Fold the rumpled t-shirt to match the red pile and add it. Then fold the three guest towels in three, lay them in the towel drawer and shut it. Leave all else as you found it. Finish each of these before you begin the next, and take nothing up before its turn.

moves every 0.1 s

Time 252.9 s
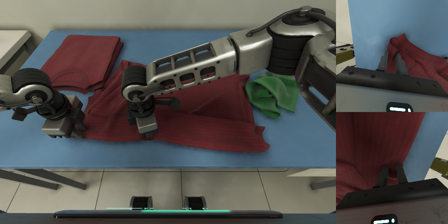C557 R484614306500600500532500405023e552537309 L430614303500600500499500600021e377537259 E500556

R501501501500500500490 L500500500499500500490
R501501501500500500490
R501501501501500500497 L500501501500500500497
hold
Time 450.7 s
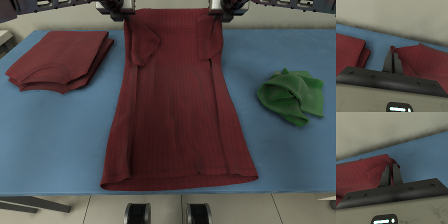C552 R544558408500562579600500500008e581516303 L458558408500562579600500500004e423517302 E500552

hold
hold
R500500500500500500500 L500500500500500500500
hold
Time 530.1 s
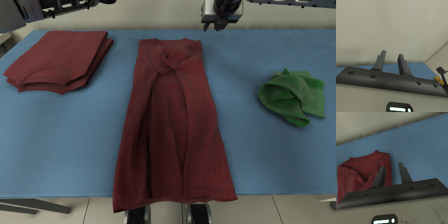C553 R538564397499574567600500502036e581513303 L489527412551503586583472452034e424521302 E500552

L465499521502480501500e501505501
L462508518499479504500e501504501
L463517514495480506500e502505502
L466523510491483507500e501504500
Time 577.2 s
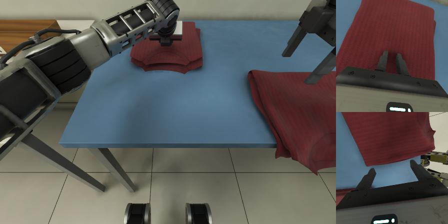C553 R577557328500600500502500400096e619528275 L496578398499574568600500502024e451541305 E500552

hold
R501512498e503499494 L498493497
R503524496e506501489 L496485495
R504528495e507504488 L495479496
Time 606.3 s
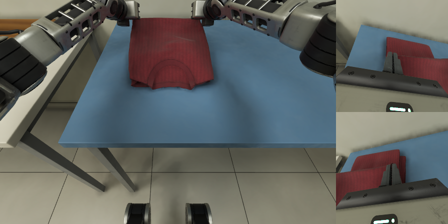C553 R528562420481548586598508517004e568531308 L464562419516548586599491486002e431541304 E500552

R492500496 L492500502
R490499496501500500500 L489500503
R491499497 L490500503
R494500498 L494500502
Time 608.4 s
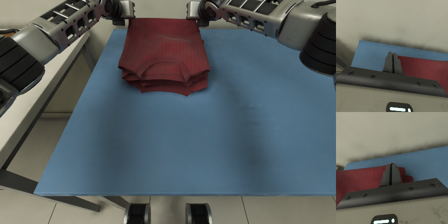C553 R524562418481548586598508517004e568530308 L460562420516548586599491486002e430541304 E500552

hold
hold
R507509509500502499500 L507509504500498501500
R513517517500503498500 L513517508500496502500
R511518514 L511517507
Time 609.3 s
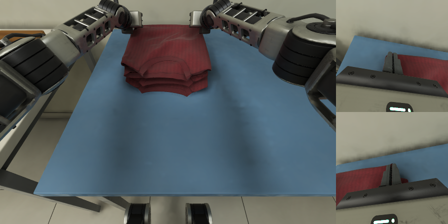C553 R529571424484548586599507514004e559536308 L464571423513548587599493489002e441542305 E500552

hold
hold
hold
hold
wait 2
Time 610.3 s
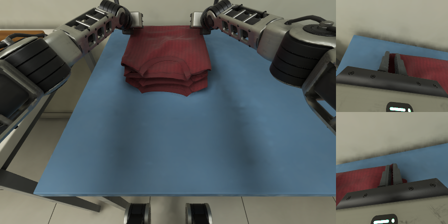C553 R529572424484548586599507514007e558537308 L464571423513548587599493489016e441542305 E500552

R499499500500500500517 L500499500500500500508
R500499500
R501498500 L500497500
R502490498 L497490498
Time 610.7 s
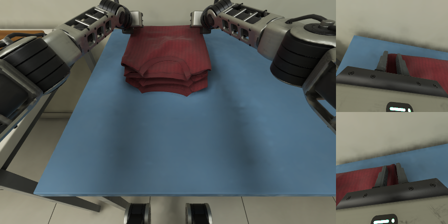C553 R529570424484548586599507514024e558537308 L464570423513548587599493489024e441542305 E500552

R504483496499500500500 L495482496499500500500
R505479495 L495479496
R505480493498500500500 L496480494498500500500
R510484483495500500500 L494485484495500500500
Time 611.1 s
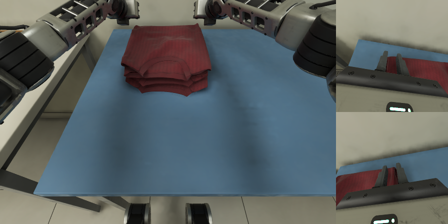C553 R531562421485550585599507513024e566531308 L462562420513551585599493490024e435540305 E500552

R515487473493500500500 L491487473493500500500
R518489467492500500500e542482489 L489489467492500501500
R517490466491500500500 L489490466492500500500
R517490466491500500500 L489491467492500500500
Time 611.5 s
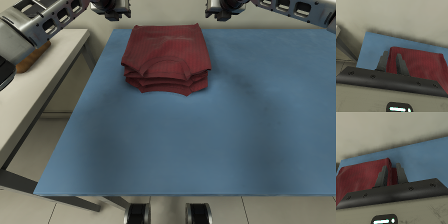C553 R539556407485560579599508512024e584524303 L457556406512560579599492491024e419539300 E500552

R517490467491499500500 L490491467491501500500
R517490467491499500500 L490490467491501500500
R517490467492500500500 L490489467491500500500
R517490466492500500500 L490489467491500500500
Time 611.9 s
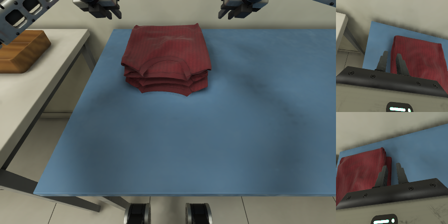C553 R547552392485569571599510511024e597519296 L453552391512569571599491492024e409537296 E500552

R516490469492500500500 L491490469492500500500
R510494481494500500500 L494494481495500500500
L498499494
hold
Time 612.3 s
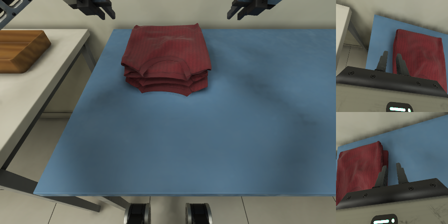C553 R551550385485574566599510511024e602517292 L451550384512573567599490492024e404536293 E500552

hold
R504497482497501499505e509493491 L500497482497499501505e493494496
R509495464494502497510 L500494464494498503510
R512492457494502496500 L500492457493497504500
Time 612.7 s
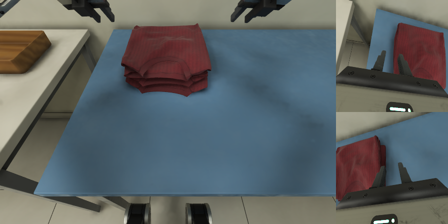C553 R553549378488577563599508509034e606516288 L451549376510576564600492494034e401534291 E500552

R511494458493503496505 L500494458493497503505
R511494458492503497500 L500494458493498503500
R511494457492503497505 L499493458493497504505
R511494457493503496500e512493482 L500493458492497504500
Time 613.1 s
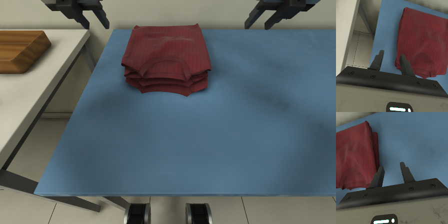C553 R559545357496584554600503503044e613513280 L452545355502584555600498500044e397531288 E500552

R510494461493502496500e510492483 L500494461492498503500
R506496476 L499496475495499502500
L500499492498499501500
R501501500
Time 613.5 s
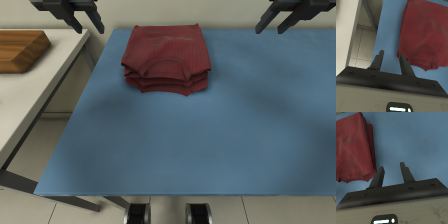C553 R562544348499586551600500502044e617511275 L452544347499587550600500502044e396529287 E500552

L500500500
B498500500
B490500500
B476500500
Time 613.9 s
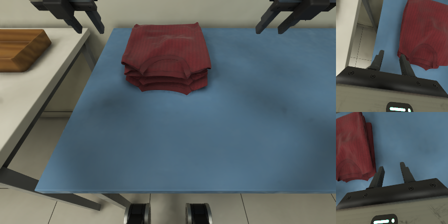C553 R562544348499587550600500502044e617511276 L452544346499587550600500502044e396529288 E500552

B462500499
B457500499
B463500500
B478500500
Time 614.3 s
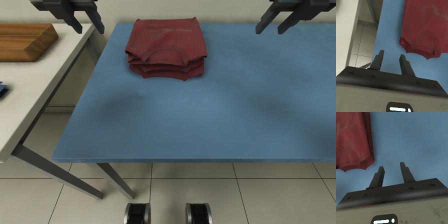C552 R562544348499586551600500502044e617512276 L452543347499587550600500502044e396529288 E500552

B494500499
B502500495
B502500488
B501500481
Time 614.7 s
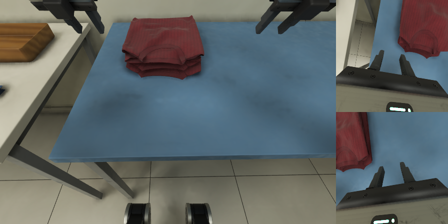C553 R562544348499586550600500502044e616511276 L452544347499587550600500502044e396529286 E500552

B500500474
B500500468
R501500499 L501500500 B499500463
B499500457
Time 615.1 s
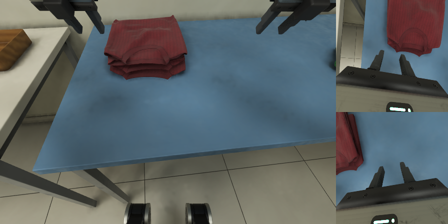C553 R562544348499586550600500502044e616512277 L452544347499587550600500502044e395529286 E500552

B500500451
B500500446
R500500500499501500500 B500500441
L501500500 B500500436
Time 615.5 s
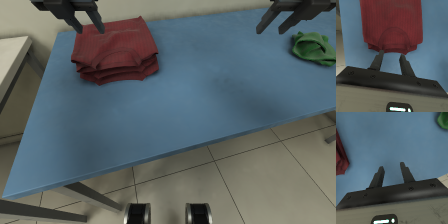C553 R562544348499587550600500501044e615511278 L452544347499587550600500502044e395529285 E500552

R500500500500500500500 B500500432
B500500429
B500500426
B500500423
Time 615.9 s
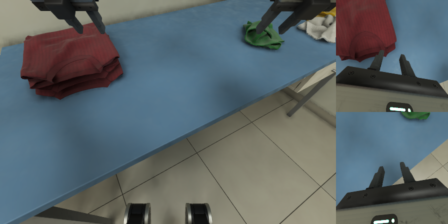C553 R562544348499587550600500501044e615511279 L452544347499587550600500502044e395529284 E500552

R501500500 L500500500500501500500 B500500421
B500500419
B500500418
B500500418
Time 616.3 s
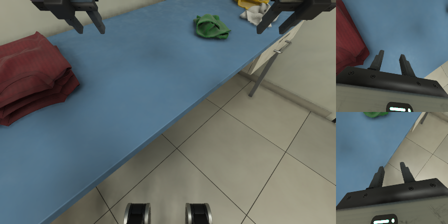C553 R562544348499587550600500501044e615512279 L452544347499587550600500501044e394529284 E500552

B500500418
B500500418
B500500419
B500500421
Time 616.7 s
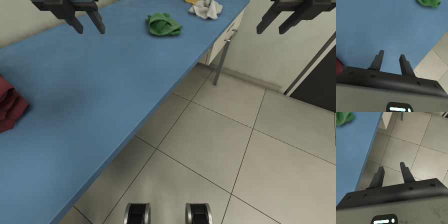C553 R562544348499587550600500501044e615512279 L452544347499587550600500501044e395529284 E500552

B500500423
B500500426
B500500429
B500500432
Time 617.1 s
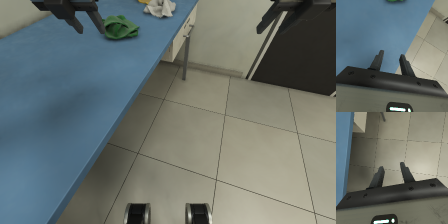C553 R562544348499587550600500501044e615512278 L452544347499587550600500501044e395529285 E500552

R499500500 B500500436
B500500441
B500500446
B500500451
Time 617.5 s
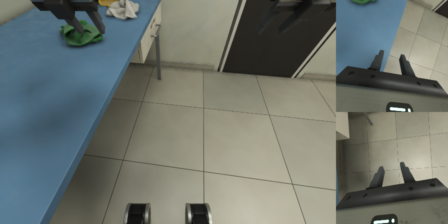C553 R562544348499587550600500501044e616511277 L452544347499587550600500501044e395529285 E500552

B500500456
L499500500 B500500462
B500500468
R499500500 B500500475
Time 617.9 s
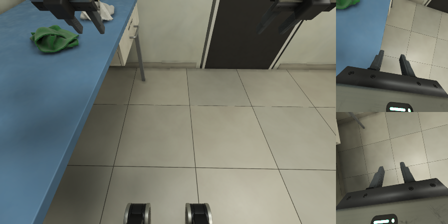C553 R562544348499587550600500501044e616511276 L452544347499587550600500501044e396529286 E500552

B500500481
B500500488
R499500501 L499500499500499500500 B500500494
B502500499
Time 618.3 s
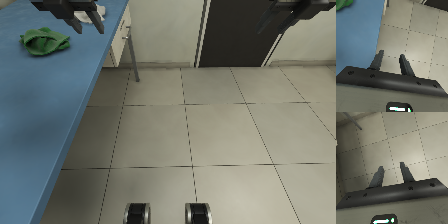C553 R562544348499587550600500501044e616511276 L452544346499587550600500502044e396529287 E500552

B506500500
L500500501 B512500500
B518500500
B523500500
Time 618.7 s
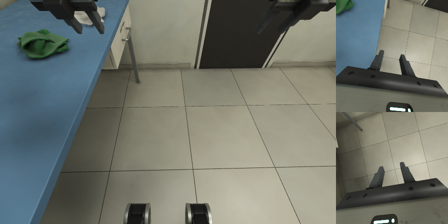C552 R562544348499587550600500501044e616511274 L452544347499587550600500502044e396529286 E500552

B528500500
B534500500
B539500500
B543500500
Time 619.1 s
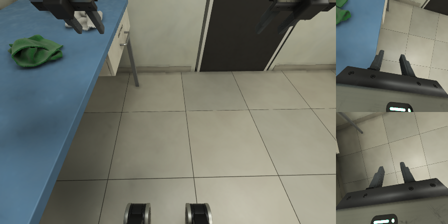C553 R562544348499587550600500501044e616511273 L452544347499587550600500502044e396529285 E500552

B547500500
B552500501
B556500501
B559500500
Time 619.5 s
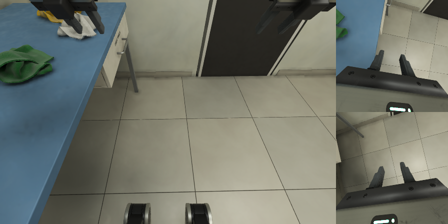C553 R562544348499587550600500501044e616511272 L452544347499587550600500502044e397529284 E500552

B561500500
B564500500
B567500500
B569500501
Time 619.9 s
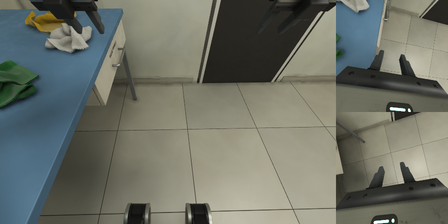C553 R562544348499587550600500501044e616511272 L452544347499587550600500502044e397529283 E500552

B570500501
B571500500
B572500500
B572500501
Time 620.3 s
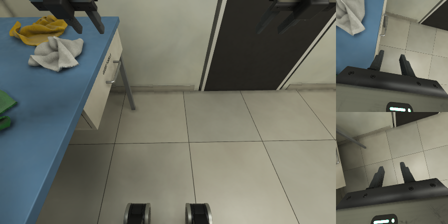C553 R562544348499587550600500501044e616511271 L452544347499587550600500502044e397529283 E500552

B572500501
B571500500
B569500500
B568500500
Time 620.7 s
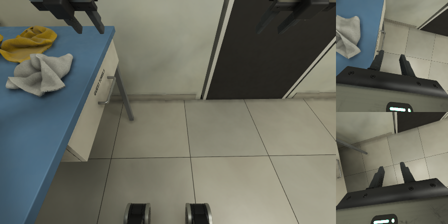C553 R562544348499587550600500501044e616511272 L452544347499587550600500502044e396529284 E500552

B566500500
B564500500
B561500501
B557500501
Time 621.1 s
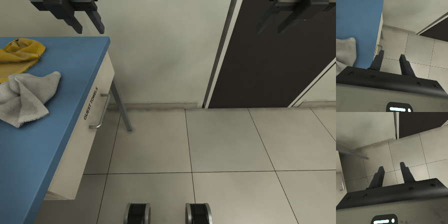C553 R562544348499587550600500501044e616511272 L452544347499587550600500502044e397529284 E500552

B554500500
B550500500
B546500500
B541500500
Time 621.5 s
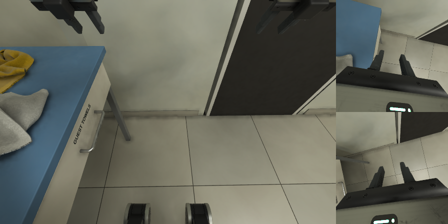C553 R562544348499587550600500501044e616511275 L452544347499587550600500502044e396529287 E500552

B536500500
B531500501
B527500501
B521500500
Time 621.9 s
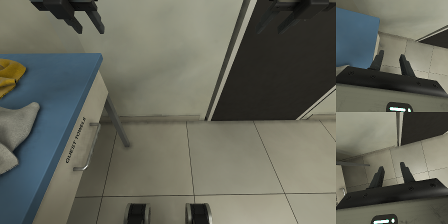C553 R562544348499587550600500501044e616511276 L452544347499587550600500502044e396529287 E500552

B515500500
B510500500
hold
B501500502
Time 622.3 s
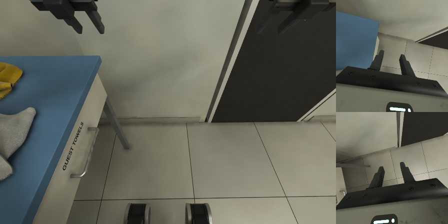C553 R562544348499587550600500501044e616511275 L452544347499587550600500502044e396529287 E500552

B500500508
B500500515
B500500522
L499500500 B500500529
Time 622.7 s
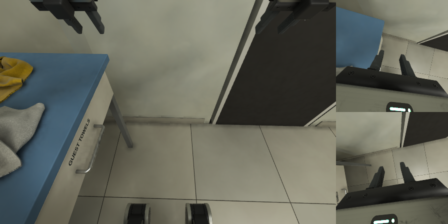C553 R562544348499587550600500501044e617511274 L452544347499587550600500502044e397529289 E500552

R499500500 B500500535
L499500500 B501500541
B501500547
B500500552
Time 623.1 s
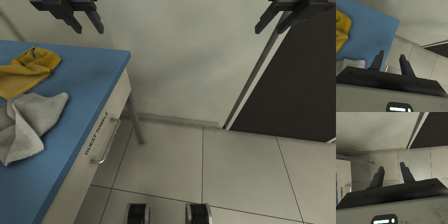C553 R561544348499587550600500501044e617511273 L451544347499587550600500502044e398529289 E500552

B500500557
L499500499 B500500562
R499500501500499500500 B500500566
B500500570
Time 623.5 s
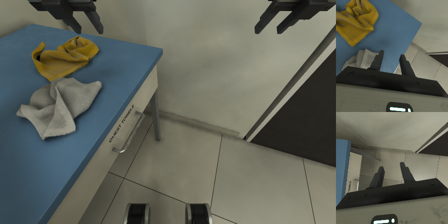C553 R561544348499587550600500502044e618511273 L451544346499587550600500502044e398529290 E500552

B500500573
B500500576
B500500579
B500500581
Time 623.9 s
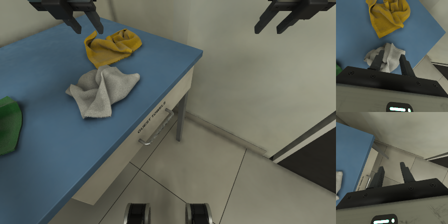C553 R561544348499587550600500502044e618511272 L451544346499587550600500502044e398529290 E500552

B500500582
B500500582
B500500582
B500500581
